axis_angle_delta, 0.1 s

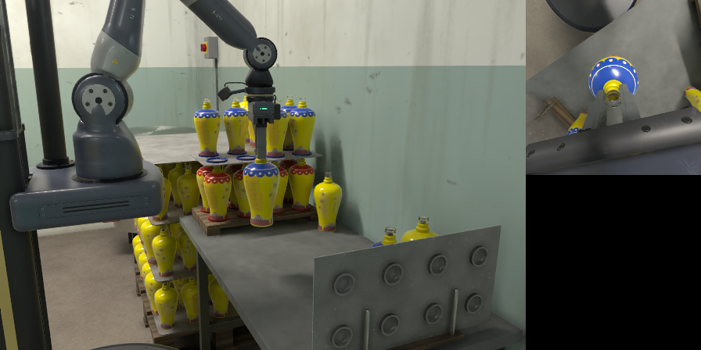R 396 -75 307, 0 -1 -100, 23 97 -1, 20. Base. Camera 25 -1059 504, 35 91 -23, 93 -36 -1

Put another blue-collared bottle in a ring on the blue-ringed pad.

position: 1.1 4.8 2.5; rotation: 0.06 0.00 1.00 8.1; gripper: 0.0
base: 0.0 0.0 0.0
